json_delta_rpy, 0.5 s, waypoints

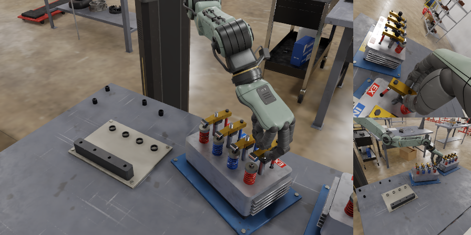R 837 -236 198, 4 -1 -100, 100 8 4, 15, tips 19 38 148, 30 72 150, 8 72 150, -13 52 68. Base. Camera 1205 -687 703, -69 39 -61, 50 87 -1

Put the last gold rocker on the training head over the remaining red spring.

{"arm": {"position": {"x": 0.4, "y": -0.3, "z": -12.2}, "grip": 0.00, "thumb": {"thumb_x": 2.1, "thumb_y": 14.7, "thumb_z": -4.3}, "index": {"index_x": -1.0, "index_y": -7.1, "index_z": -2.0}, "middle": {"middle_x": -1.0, "middle_y": -6.8, "middle_z": -2.7}, "ring": {"ring_x": 0.0, "ring_y": 0.1, "ring_z": 0.0}}}
